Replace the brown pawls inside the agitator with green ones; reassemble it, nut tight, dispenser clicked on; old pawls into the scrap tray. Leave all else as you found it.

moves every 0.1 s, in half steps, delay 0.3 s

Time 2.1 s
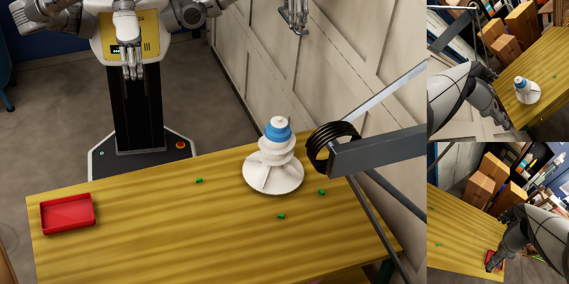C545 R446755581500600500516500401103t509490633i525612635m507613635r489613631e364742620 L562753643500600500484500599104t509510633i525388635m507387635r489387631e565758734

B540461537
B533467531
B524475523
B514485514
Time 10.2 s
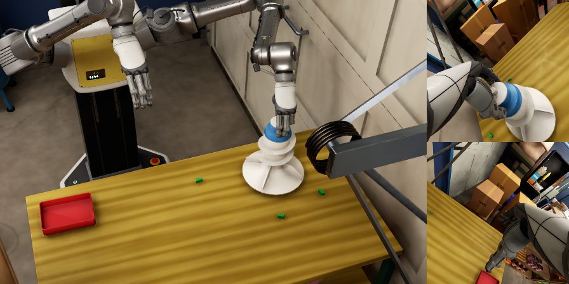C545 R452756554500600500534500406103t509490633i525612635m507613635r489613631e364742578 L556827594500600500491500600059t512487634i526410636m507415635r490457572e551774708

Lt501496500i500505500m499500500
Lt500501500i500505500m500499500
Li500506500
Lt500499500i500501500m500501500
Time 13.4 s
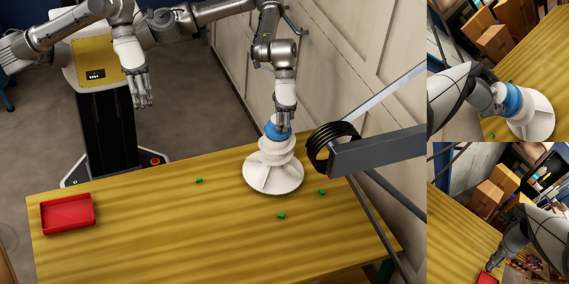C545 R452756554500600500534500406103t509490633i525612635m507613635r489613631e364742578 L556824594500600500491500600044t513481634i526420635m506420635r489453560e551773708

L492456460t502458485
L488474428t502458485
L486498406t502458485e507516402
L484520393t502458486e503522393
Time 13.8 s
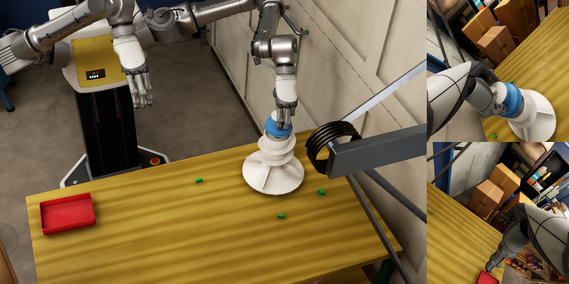C545 R452755554500600500534500406103t509490633i525612635m507613635r489613631e364742577 L556818592500600500491500600044t513481634i526420635m506420635r489453560e551773707

L484532395t502458486e497524391
L483542399t502458486
L484550403t502458486
L484556403t502458486
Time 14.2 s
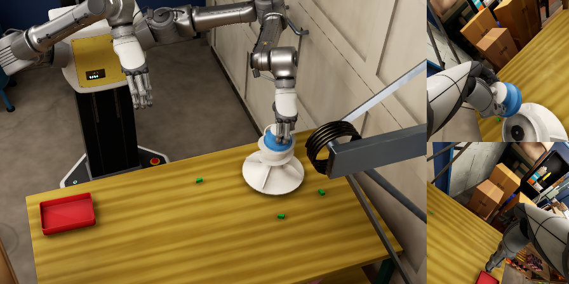C545 R452756554500600500534500406103t509490633i525612635m507613635r489613631e364742578 L553820570500600501491499600044t513481634i526420635m506420635r489453560e552776684

L486562406t502458485
L487566410t501458485
L487568412t501458486
L488572416t501458486e459544406
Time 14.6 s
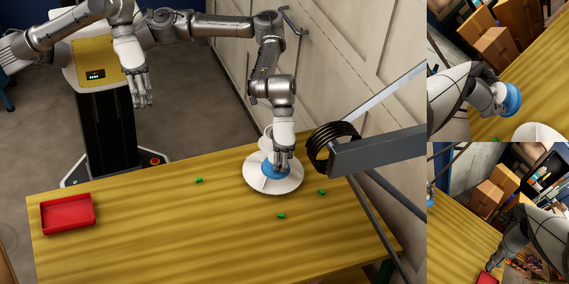C545 R452756554500600500534500406103t509490633i525612635m507613635r489613631e364742578 L551831550500600501491499600044t513481634i526420635m506420635r489453560e548784664

L488576418t501458485
L488580424t501458485
L490586429t501458485
L492588437t501458486
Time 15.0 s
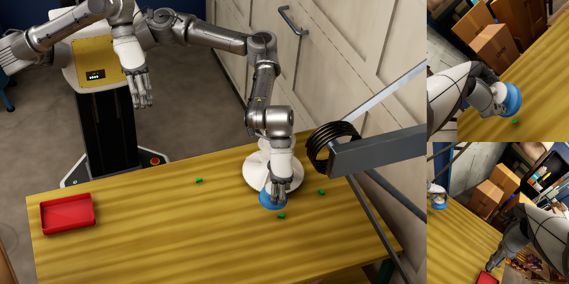C545 R452756554500600500534500406103t509490633i525612635m507613635r489613631e364742578 L549844534500600501491499600044t513481634i526420635m506420635r489453560e543790650

L492586447t501458486
L493576462t501458485
L494564476t501458485
L496544489t501458485
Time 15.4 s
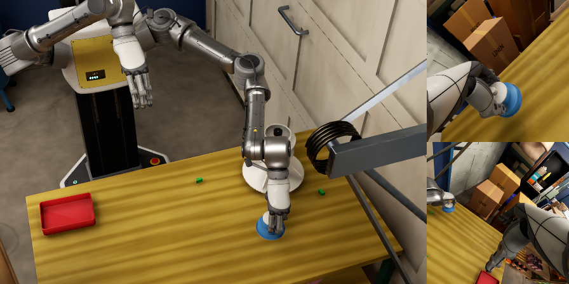C545 R452756554500600500534500406103t509490633i525612635m507613635r489613631e364742578 L547864518499600501491499600044t513481634i526420635m506420635r489453560e529804630

L498528500t501458486m500521492
L497514504t501458486
L497510506498500498500t500458485
Lt500458485
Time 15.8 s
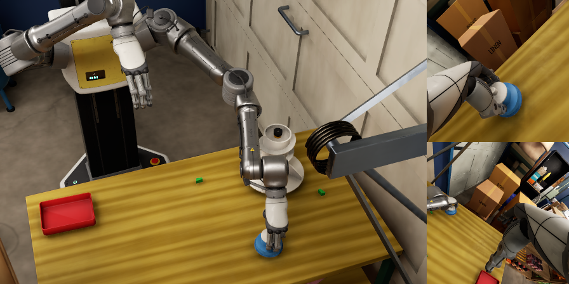C545 R452756554500600500534500406103t509490633i525612635m507613635r489613631e364742578 L546874514500600500491500600044t513481634i526420635m506420635r489453560e522810624

Lt500458485
Lt500458485
Lt500458485
Lt500458485
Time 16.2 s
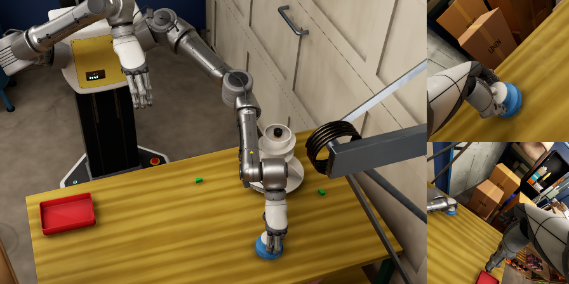C545 R452756554500600500534500406103t509490633i525612635m507613635r489613631e364742578 L547876514501600500491500600044t513481634i526420635m506420635r489453560e522812624

Lt500458485
Lt500458485
Lt500458485
Lt500458486
Lt500458486
Lt500458485
Lt500458485
Lt499474494i498514497m500513496
Lt500495500i500502500m500502500
L495496505500498500500t500501500i500499500m500499500
hold
L497496506500500500500t500499500i500499500m500499500
Lt500500499i500499500
Lt500503500i500496500m500496500
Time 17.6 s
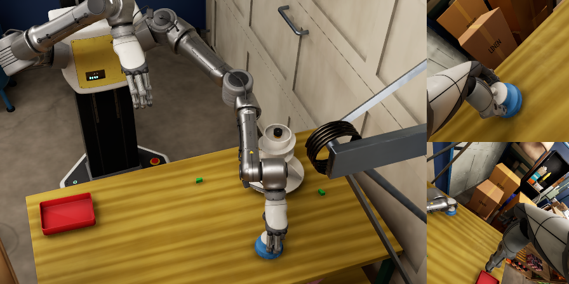C545 R452756554500600500534500406103t509490633i525612635m507613635r489613631e364742578 L547876515501600500490500600049t513484634i526418635m506419636r489453560e522812625

Lt499506500i499492500m500492500r500502504
Lt499507500i499490500m500490499r500503507
Lt499507500i500491500m500491500r500503507
Lt499504500i500495500m500495500r500501506
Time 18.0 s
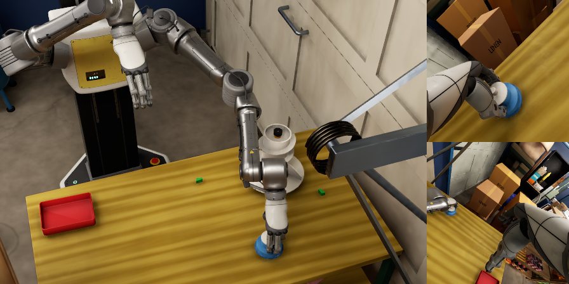C545 R452756554500600500534500406103t509490633i525612635m507613635r489613631e364742578 L547876515501600500491500600056t513486634i526414636m506414636r489454561e522812625

Lt500501500i500499500r500500504
L495492503r500500503e488494489
L495482503
L495468503
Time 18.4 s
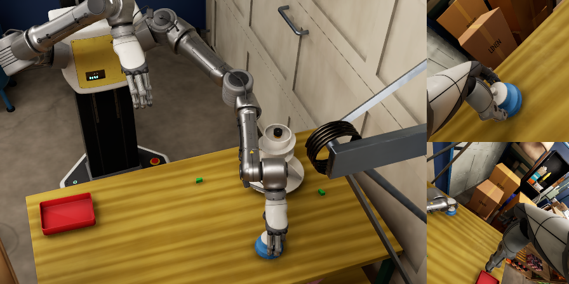C545 R452756554500600500534500406103t509490633i525612635m507613635r489613631e364742578 L547876515501600500491500600071t512493634i526406636m507406635r489457569e522812625

L495458505
L497450506
L499450506
L497458504
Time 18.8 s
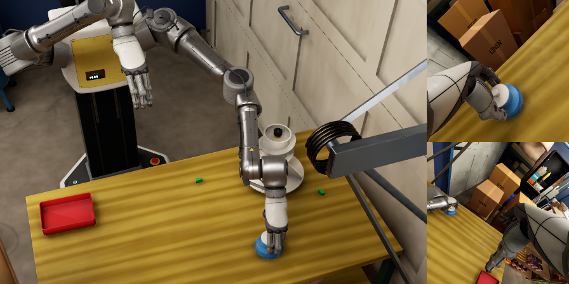C545 R452756554500600500534500406103t509490633i525612635m507613635r489613631e364742578 L546871515501600500491500600070t512492634i526406636m507406635r489457571e524808625

L495474503
hold
hold
hold
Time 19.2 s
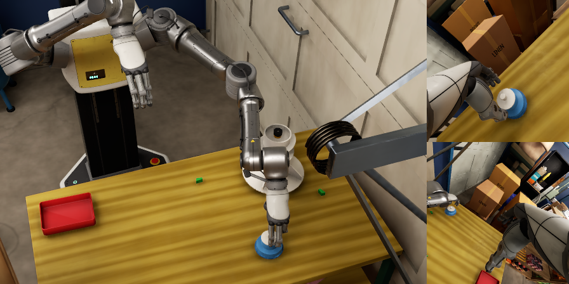C545 R452756554500600500534500406103t509490633i525612635m507613635r489613631e364742578 L547864515501600500491500600070t512492634i526406636m507406635r489457571e525804626

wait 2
Lt500501500i499498500m500504499
Lt499506501i497493501m499522491
Lt498513501i494486500m499540473
Lt497515499i493487499m500539457
Lt498511498i494490498m500522457
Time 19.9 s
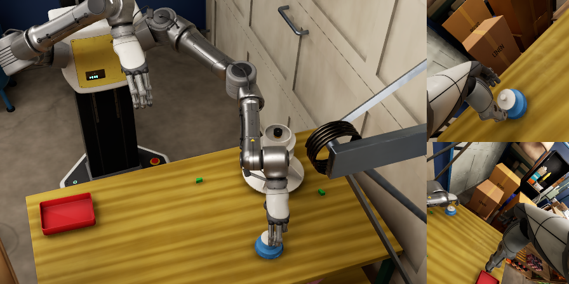C545 R452756554500600500534500406103t509490633i525612635m507613635r489613631e364742578 L546864515501600500491500600070t512492634i525406636m507407635r489457571e525804626

Li497495499m501507478
Li499498499m501502492
Li499500500m500500496
Lt500496501i499501501m500500496
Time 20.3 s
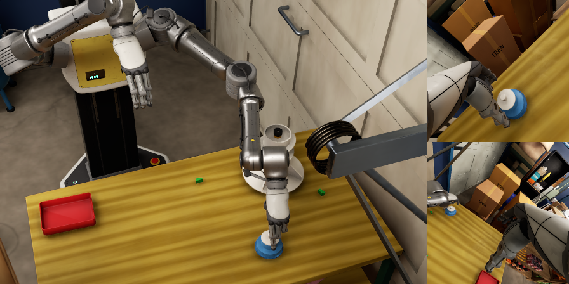C545 R452756554500600500534500406103t509490633i525612635m507613635r489613631e364742578 L546864515501600500491500600072t509509633i517388635m506452586r489457571e525804626

L496486507500508500500t501493501i499504500
L497470516500516500500t502490501i500508501
L500450529500524500500t502490500i500509500
L501438545500526500500t502490500i500510500
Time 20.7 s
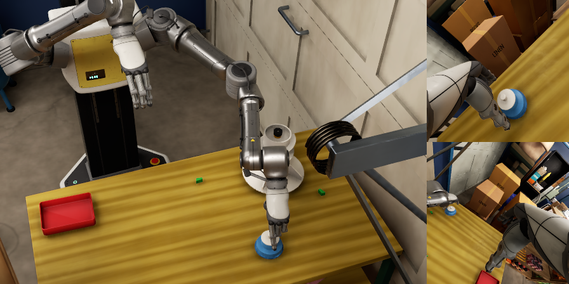C545 R452756554500600500534500406103t509490633i525612635m507613635r489613631e364742578 L546864515501600500491500600070t509508633i516390635m506453581r489457571e525804626

L504430564500528500500t502490500i500510500e547464550
L507428579500528500500t502490500i500510500e552460567
L509430589500528500500t502489500i500510500
L508436595502528502500t500498500i500503500
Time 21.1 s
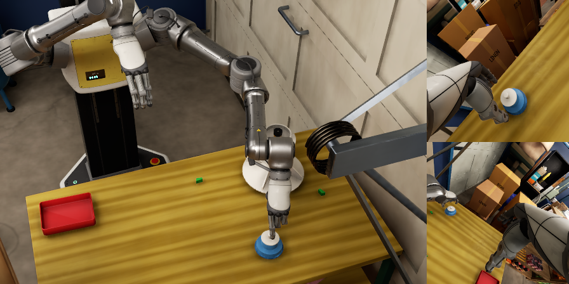C545 R452756554500600500534500406103t509490633i525612635m507613635r489613631e364742578 L547854521501600499508500600050t511495634i516403635m506453581r489457571e533798635

L509440600502528502500t500486499i501515499m500500498r500500498
L509446602502528502500t500501500i500502500m500500499r500500501
L510450604502528502500t500499500i500501500m500500501r500500501
L510454606504528503500m500500501r500500501e525476572
